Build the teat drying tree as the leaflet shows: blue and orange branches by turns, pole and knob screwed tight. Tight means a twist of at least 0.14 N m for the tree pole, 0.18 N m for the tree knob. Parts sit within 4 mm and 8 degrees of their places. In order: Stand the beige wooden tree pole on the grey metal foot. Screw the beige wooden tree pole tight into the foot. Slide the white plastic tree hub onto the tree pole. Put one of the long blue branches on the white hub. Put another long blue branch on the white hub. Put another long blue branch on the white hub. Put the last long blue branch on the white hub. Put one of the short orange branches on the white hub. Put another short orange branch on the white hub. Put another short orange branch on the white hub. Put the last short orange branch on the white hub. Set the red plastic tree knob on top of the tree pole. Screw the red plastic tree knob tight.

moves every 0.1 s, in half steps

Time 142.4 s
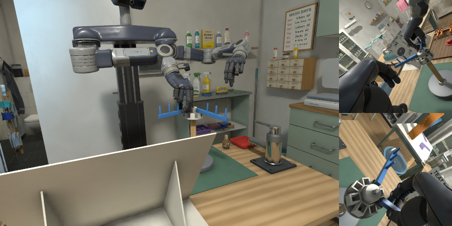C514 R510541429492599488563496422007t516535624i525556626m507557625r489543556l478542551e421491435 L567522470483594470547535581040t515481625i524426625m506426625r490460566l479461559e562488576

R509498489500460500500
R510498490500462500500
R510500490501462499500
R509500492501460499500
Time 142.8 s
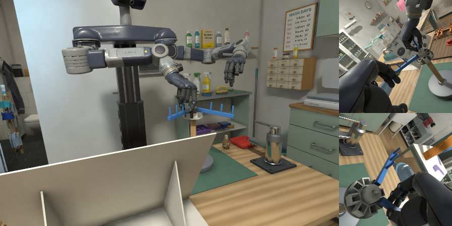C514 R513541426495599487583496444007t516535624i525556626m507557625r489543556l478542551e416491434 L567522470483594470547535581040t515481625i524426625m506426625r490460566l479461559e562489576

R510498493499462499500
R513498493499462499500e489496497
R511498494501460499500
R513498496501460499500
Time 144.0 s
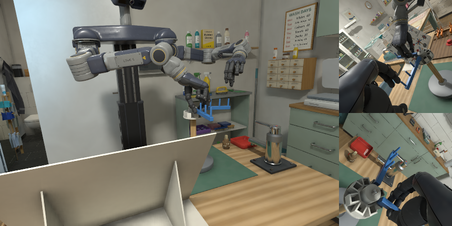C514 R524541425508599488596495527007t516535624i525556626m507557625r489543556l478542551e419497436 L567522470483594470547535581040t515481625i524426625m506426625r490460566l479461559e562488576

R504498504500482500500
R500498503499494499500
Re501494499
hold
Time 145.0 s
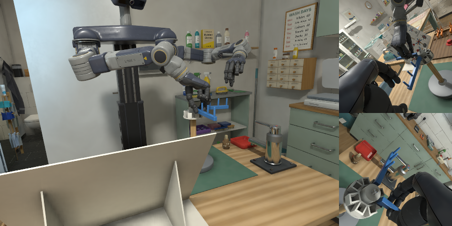C514 R524540425509599489594495533007t516535624i525556626m507557625r489543556l478542551e420496436 L567522470483594470547535581040t515481625i524426625m506426625r490460566l479461559e562489576

R497500500
hold
hold
Rt501510497i498494498m499495498
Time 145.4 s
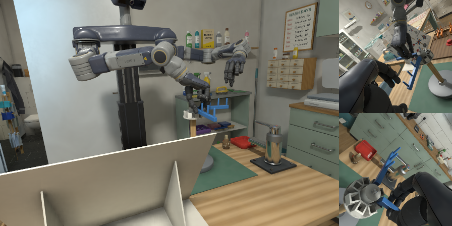C514 R524541425509599489594495532007t516535624i525556626m507557625r489543556l478542551e421497436 L567522470483594470547535581040t515481625i524426625m506426625r490460566l479461559e562489576

R497498500t501500500i500499500m500499500
Rt500499500i500502500m500501500
Rt500498500i500503500m500503500
Rt500497500i500504500m500504500
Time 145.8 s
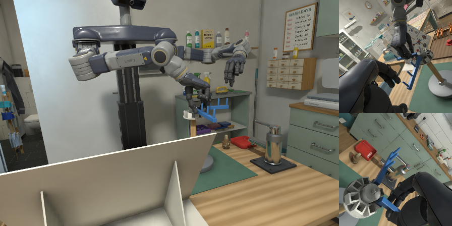C514 R524541425509599489594495532011t517532624i525558626m507558626r489543556l478542551e421496436 L567522470483594470547535581040t515481625i524426625m506426625r490460566l479461559e562489576

Ri500503500
Rt500499500i500504500m500503500r500499502l500499501
Rt499501500i499502500r500500504l500500503
R497492503r500499504l500499504
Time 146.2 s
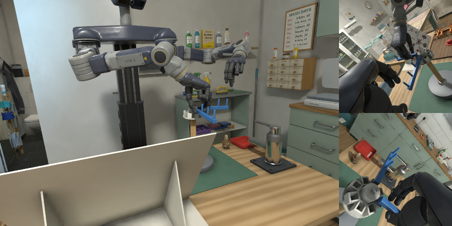C514 R524541424509599489594495532017t516531624i524563626m507562626r490542558l478541552e421496436 L567522470483594470547535581040t515481625i524426625m506426625r490460566l479461559e562489576

R497482503m499500500r500498507
R497464503500506500500l501497504
R494442503500514497500l501498503
R477436503500524492500r500500502l501499503
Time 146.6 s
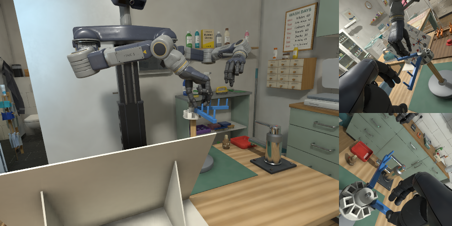C514 R524533425509599488596494528016t516531625i524563626m506562626r490540565l478539557e419493435 L567522470483594470547535581040t515481625i524426625m506426625r490460566l479461559e562489576

R449450502499530487500e427482479
R421470505499532487500l501500502e403488480
R401490507500534489500e387504490
R392502507502534487500e384514501
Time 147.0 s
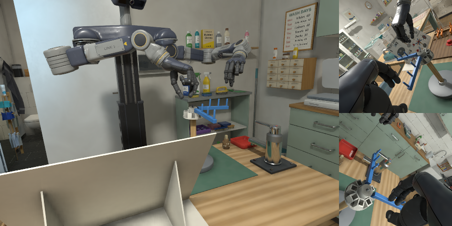C514 R509526425515598484599486504016t516531625i524563626m506562626r490540566l479539560e399491432 L567522470483594470547535581040t515481625i524426625m506426625r490460566l479461559e562488576

R394502509502532487500e385518511
R394502509500532489500e391526523
R394504509500534489500e395530533
R392506507502534490500
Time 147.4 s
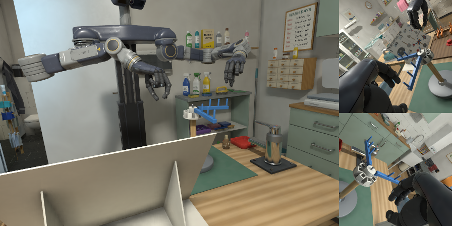C514 R486527426520596479595475479016t516531625i524563626m506562626r490540566l479539560e374496436 L567522470483594470547535581040t515481625i524426625m506426625r490460566l479461559e562489576

R392512504502534493500
R397522500501532496500
R401536496504532499500e424540566
R407548490506532503500e436536566
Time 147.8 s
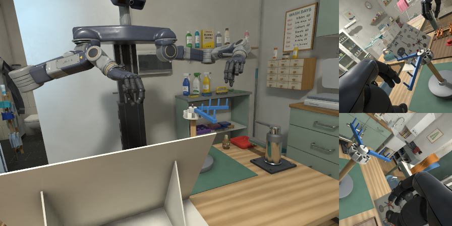C514 R464531426519595476585471456016t516531625i524563626m506562626r490540566l479539560e354506450 L567522470483594470547535581040t515481625i524426625m506426625r490460566l479461559e562489576

R414558486506530506500e450534563
R418564485507530507500
R418564485510530507500
R418562485510528507500
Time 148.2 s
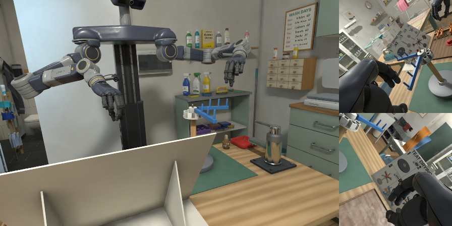C514 R446545423510597478574478436016t516531625i524563626m506562626r490540566l479539560e344514465 L567522470483594470547535581040t515481625i524426625m506426625r490460566l479461559e562489576

R418562485508528509500
R418562485507530507500e478516558
R418562485507530507500e481514555
R418562485507530507500e487514552
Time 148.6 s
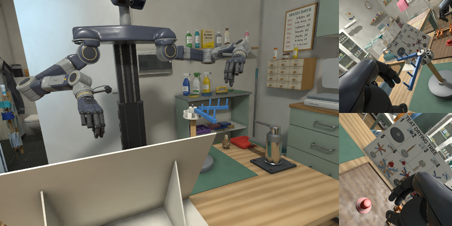C514 R427559419501598482559485420016t516531625i524563626m506562626r490540566l479539560e338518479 L567522470483594470547535581040t515481625i524426625m506426625r490460566l479461559e562489576

R418564485507530507500
R420564483507528507500
R424564485507526507500
R435564488506520506500
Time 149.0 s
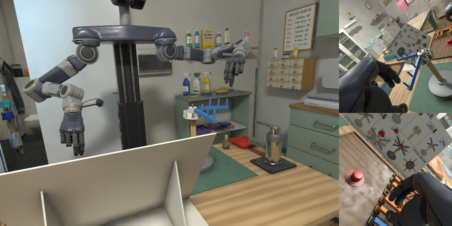C514 R410573416493599489541492409016t516531625i524563626m506562626r490540566l479539560e337521489 L567522470483594470547535581040t515481625i524426625m506426625r490460566l479461559e562489576

R449564491504514504500
R463554494
R479540498500502500500
R489524500
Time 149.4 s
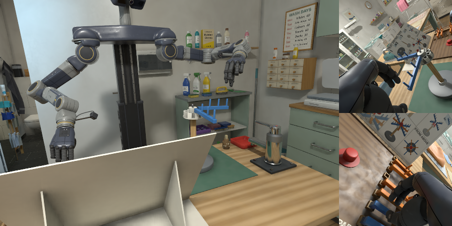C514 R402585414490599491535495406016t516531625i524563626m506562626r490540566l479539560e337524494 L567522470483594470547535581040t515481625i524426625m506426625r490460566l479461559e562489576

hold
R499500501
hold
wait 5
R501506501
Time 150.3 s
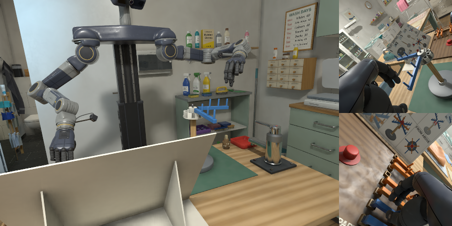C514 R401586414490599491535495406016t516531625i524563626m506562626r490540566l479539560e338524494 L567522470483594470547535581040t515481625i524426625m506426625r490460566l479461559e562488576

R501516501
R501520501
R499518501
R499516501
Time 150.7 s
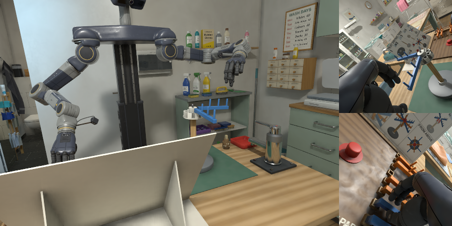C514 R402590414490599491535495406016t516531625i524563626m506562626r490540566l479539560e339526495 L567522470483594470547535581040t515481625i524426625m506426625r490460566l479461559e562488576

R499512501
R497506503
R497502503
Rm500501500
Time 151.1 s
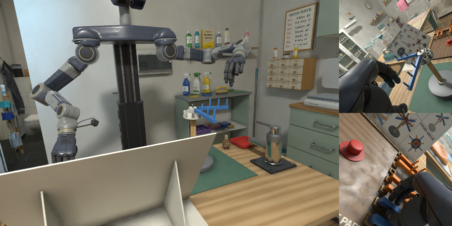C514 R402592414490599491535495406016t516531625i524563626m506562626r490540566l479539560e340527495 L567522470483594470547535581040t515481625i524426625m506426625r490460566l479461559e562488576

hold
hold
Rt499505500i500494500m500496500
Ri500493500m500495500
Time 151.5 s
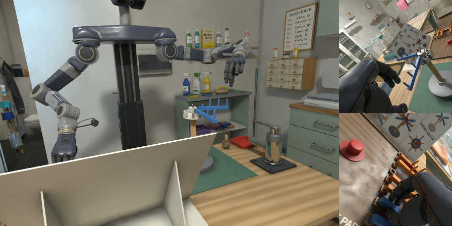C514 R402592414490599491535495406011t515534625i524560626m506560625r490540566l479539560e340527495 L567522470483594470547535581040t515481625i524426625m506426625r490460566l479461559e562489576

Rt500505500i500493499
Rt500502499i500497499m501500500
Rt501510497i499495498m500497498r500500499l500501499
Rt502517494i498492497m500494497r500500497l500500497
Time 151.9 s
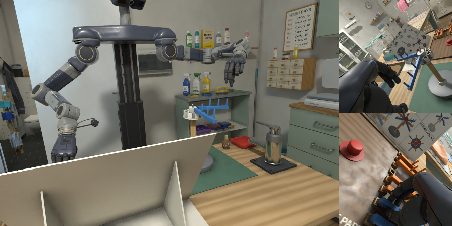C514 R402592414490599491535495406008t515535625i524558626m506558625r490540565l479539559e340527495 L567522470483594470547535581040t515481625i524426625m506426625r490460566l479461559e562489576

R499500501t502521492i498489496m499491496
R499490501i498489496r500500497l501500497
R499474501r500500497l501501497e490484487
R499452501
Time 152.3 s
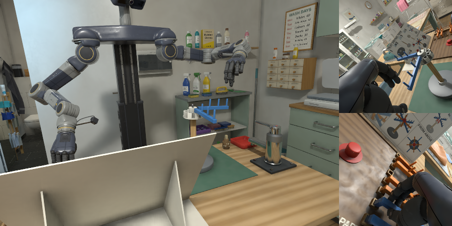C514 R402588414490599491535495406007t515536624i524557626m506558625r490540561l479540555e339525494 L567522470483594470547535581040t515481625i524426625m506426625r490460566l479461559e562489576

R504432501r500500497l500500498
R523420506500500497500r500501497l500500498
R544414510497500494500
R562420515494500491500
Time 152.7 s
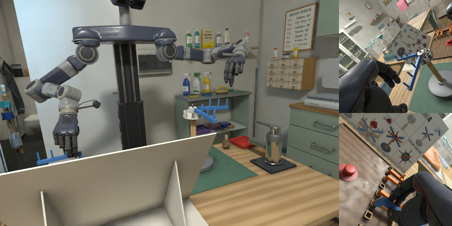C514 R409570415493599489535492407007t515536624i524557626m506558625r490541558l479540553e337522490 L567522470483594470547535581040t515481625i524426625m506426625r490460566l479461559e562489576

R575430519493498487500t503519493i497489496r500501498l500501498
R580436519493498487500e530522462
R579436518493500487500e537524452
R580436519493500487500r500501499l500501499e546526447
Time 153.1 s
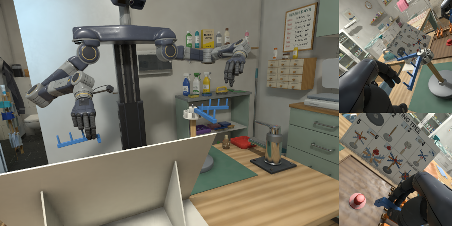C514 R427556419503599484534484407007t515536624i523557626m506558625r490542557l478541551e343527483 L567522470483594470547535581040t515481625i524426625m506426625r490460566l479461559e562489576

R579434521493500487500e553524443
R578434519492500489500e562520437
R579436521492500489500e569514433
R580436519494500489500e574504425
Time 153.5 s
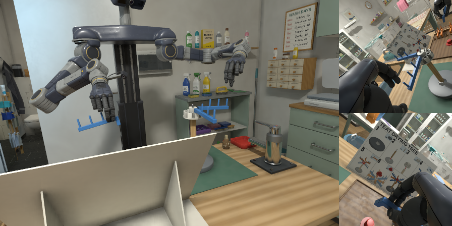C514 R445542423512597479532476408007t515536624i523557626m506558625r490542556l478542551e356531469 L567522470483594470547535581040t515481625i524426625m506426625r490460566l479461559e562488576

R582438518494500489500e582494423
R585446518e594484419
R592454520e610472418
R599468518503500506500e624462424
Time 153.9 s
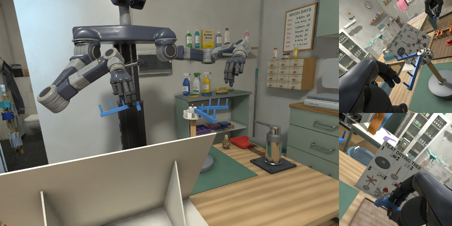C514 R464531426515596478531474409007t515536624i523557626m506558625r490542556l478542551e377527451 L567522470483594470547534581040t515481625i524426625m506426625r490460566l479461559e562488576

R604480518506500511500e635454438
R607488518508502517500e639450456
R607494518511502520500e637450475
R607498518511500520500e630450493
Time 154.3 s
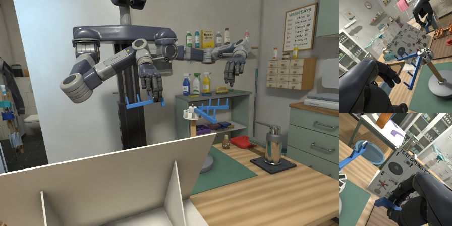C514 R488529430501599485533486407007t515536624i523557626m506558625r490542556l478542551e407517441 L567522470483594470547535581040t515481625i524426625m506426625r490460566l479461559e562488576

R604500518511502520500e624450507
R596504515510502519500e610454518
R582512512507500516500e589464525
R549520508504500510500
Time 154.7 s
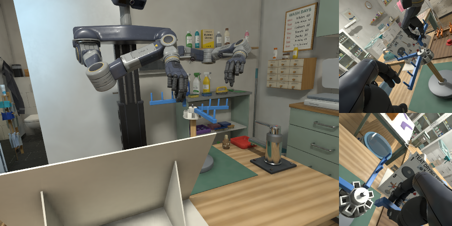C514 R508531433487599492533497405007t515536624i523557626m506558625r490542556l478542551e431507444 L567522470483594470547535581040t515481625i524426625m506426625r490460566l479461559e562488576

R516524504
R499516501
hold
hold
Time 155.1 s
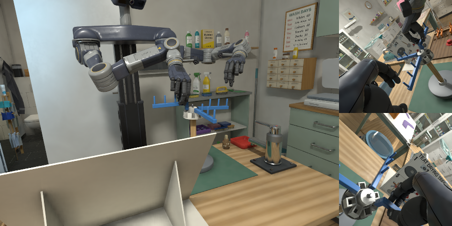C514 R508534433486599492532497405007t515536624i523557626m506558625r490542556l478542551e433508446 L567522470483594470547535581040t515481625i524426625m506426625r490460566l479461559e562488576

R499500501
hold
R497502503
R496504501499502501500
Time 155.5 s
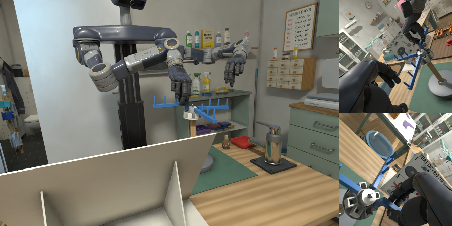C514 R509534433486599492532497405007t515536624i523557626m506558625r490542556l478542551e433508446 L567522470483594470547535581040t515481625i524426625m506426625r490460566l479461559e562488576

R494504500
R496504501
R496504501
R499504501
